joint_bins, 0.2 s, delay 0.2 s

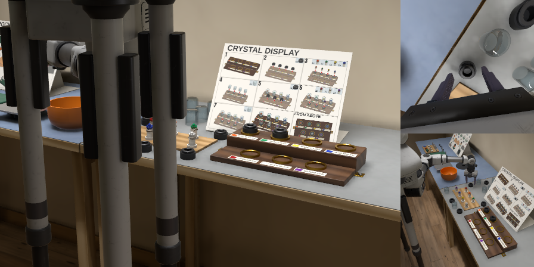R joints -55 91 96 84 88 84 116, 808 130 840, 0 0 -100, 57 -82 0, 64. Torso joints 614. Base. Camera -992 -512 1355, 93 24 -29, 25 -97 0

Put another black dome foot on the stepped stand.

128 127 129 128 128 127 128 149 128 128 128 128
